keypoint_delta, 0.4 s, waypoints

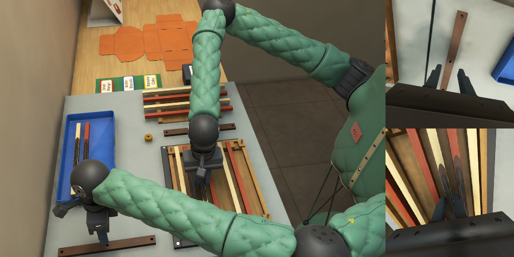R 31 929 800, 0 100 0, -99 0 -15, 19. L -226 889 594, 0 100 0, -16 0 99, 40. Camera 966, 0 67 75, 100 0 0

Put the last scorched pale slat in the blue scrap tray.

R499500500488499498512499502 L500500500500500500500501500
